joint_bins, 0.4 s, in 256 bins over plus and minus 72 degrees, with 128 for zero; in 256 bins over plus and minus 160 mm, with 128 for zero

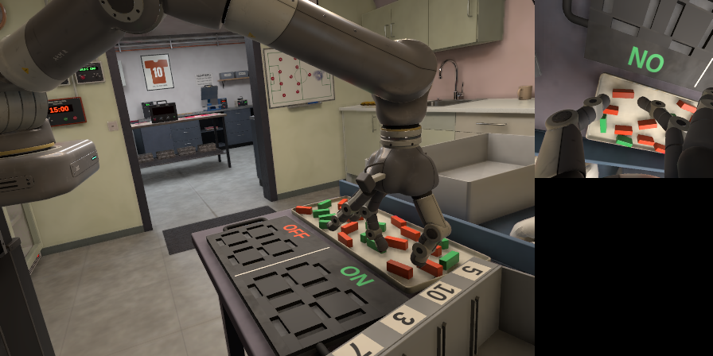R joints 41 68 34 61 -55 73 -141, 706 -280 57, -2 3 -100, -39 92 4, 46, tips 0 -36 176, 30 124 157, 0 34 178, -30 124 157. Torso joints 842. Camera 398 -765 337, 19 95 -24, 97 -22 -11

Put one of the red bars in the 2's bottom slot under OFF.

128 129 128 128 128 128 128 78 128 128 128 128 128 128 128 128 128 128 128 128 128
